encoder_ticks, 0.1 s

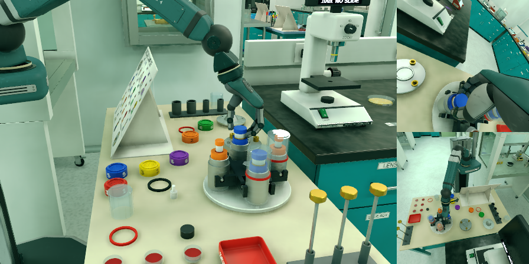R joints 42 54 70 31 0, 570 -447 136, -16 14 -98, 72 -66 -21, 33, tips 15 22 125, 22 69 125, 4 70 126. Torso joints 643. Base. Camera 67 -1152 485, 43 81 -39, 88 -47 0
2531,2668,2844,2399,2044,33,15,22,125,22,69,125,4,70,126,643,0,0,2048

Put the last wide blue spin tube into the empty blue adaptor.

2529,2638,2850,2426,2047,50,15,14,125,22,79,125,4,80,126,643,0,0,2048
